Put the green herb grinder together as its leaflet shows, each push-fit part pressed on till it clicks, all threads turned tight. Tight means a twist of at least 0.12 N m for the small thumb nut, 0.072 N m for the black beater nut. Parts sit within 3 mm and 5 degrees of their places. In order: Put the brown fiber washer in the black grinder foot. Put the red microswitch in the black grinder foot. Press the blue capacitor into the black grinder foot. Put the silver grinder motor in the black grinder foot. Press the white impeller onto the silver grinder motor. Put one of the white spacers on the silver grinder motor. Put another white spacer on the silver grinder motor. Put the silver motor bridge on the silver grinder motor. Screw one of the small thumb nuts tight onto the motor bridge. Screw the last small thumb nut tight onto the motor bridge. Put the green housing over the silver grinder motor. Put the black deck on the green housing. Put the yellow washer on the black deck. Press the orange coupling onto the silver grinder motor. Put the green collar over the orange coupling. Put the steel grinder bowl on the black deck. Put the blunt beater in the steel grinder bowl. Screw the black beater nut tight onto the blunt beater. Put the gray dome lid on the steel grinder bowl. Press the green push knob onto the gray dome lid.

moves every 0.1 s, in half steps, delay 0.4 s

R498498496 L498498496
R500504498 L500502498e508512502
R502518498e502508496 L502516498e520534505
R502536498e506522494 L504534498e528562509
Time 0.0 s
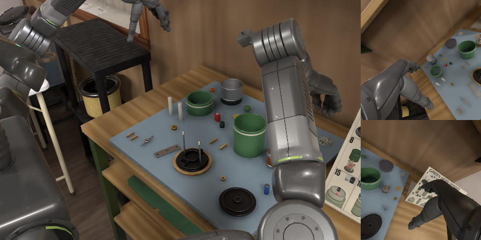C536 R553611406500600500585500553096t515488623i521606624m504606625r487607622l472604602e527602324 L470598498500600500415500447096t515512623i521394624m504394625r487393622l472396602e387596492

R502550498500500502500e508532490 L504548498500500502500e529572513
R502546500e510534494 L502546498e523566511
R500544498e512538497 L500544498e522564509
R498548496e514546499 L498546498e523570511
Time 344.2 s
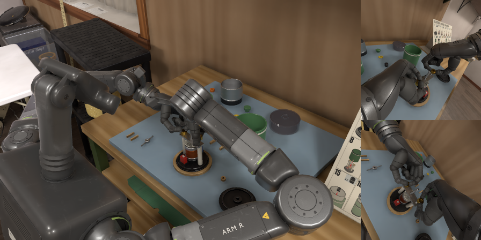C536 R502653442500600500534500594005t518532606i518560608m507545563r490542556l478542551e543629362 L491655452524557422404500471000t518462606i519444608m506457575r490460566l479461560e384645511

Lt500493497i500505499m500500497r500500497l500500497
Lt500488494i501508497
Lt500489494m500500497r500500497l501500497
Lt499493496m500500497r500500497
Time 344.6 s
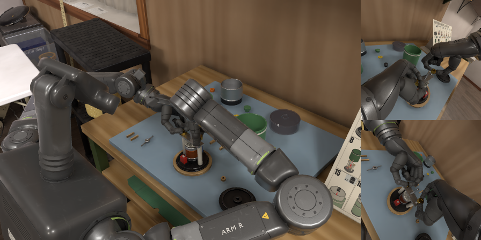C536 R502653442500600500534500594005t517533606i518560608m507545563r490543556l478542551e543630362 L491655452525557422404501471000t519462606i519445606m506457575r490460566l479461560e384645511

Lt499497499i501504500m500500497r500500497l501499498
Lt498499500i500502501m500500497r500500497l500500498
Lt498501500i499500501m500500497r500500497l500500498
R498500498 Lt498502501i499500502m500500497r500499498l500499498
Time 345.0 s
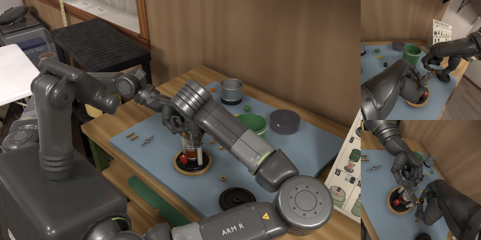C536 R502653442500600500534500594005t517533606i518560608m507545563r490543556l478542551e543630362 L491655451524557422404501471000t520458604i519447605m506456571r490460563l479461556e385645511

R496502498 Li499499502m500499498l500499499
R494504498 L496512496t498502501m500500501r500498501l500499501
R496504498 Lm500500502r500499502l500500502
R498504500 Li499498502m500500503r500500502l500501502
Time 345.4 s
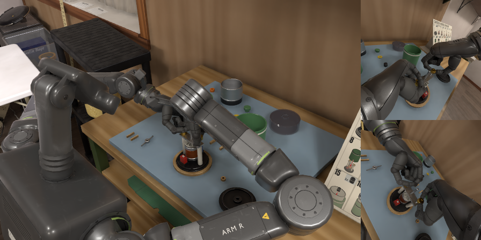C536 R502653442500600500534500594005t517533606i518560608m507545563r490543556l478542551e543630362 L491655451524557422404501471000t520458604i519447605m506456567r490460559l479460554e385645511

R500504500 Lt498503502m500500503r500501502l500501502
R498504498 Lr500500502
R498504498 Lt498502501m500500502l501500501
Li499499502m500500501
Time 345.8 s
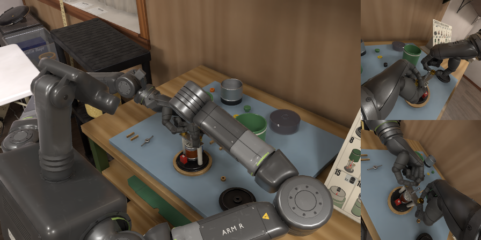C536 R501654442500600500534500594005t517533606i518560608m507545563r490543556l478542551e543630362 L491655451524557422404501471000t519458604i519447605m506456567r490459560l478459555e385645511

R500502498 Li500500502m500500499r500500499
R500504498 Lt499501501m500500498l500500499
R500506498 Lm500500498r499500498l500500498
R498506498 Lt498501501m500500498
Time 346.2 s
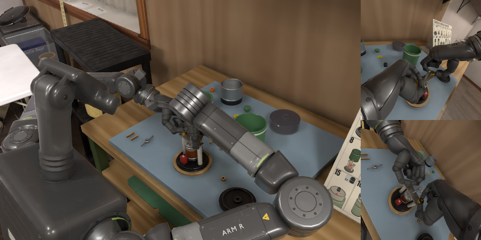C536 R501655442500600500534500594005t517533606i518560608m507545563r490543556l478542551e543631362 L491655451524557422404501471000t519458604i519446605m507456570r490459562l479460556e385645511

R498502498
Li499499502
Lm500500501
Lt498502501l500500501
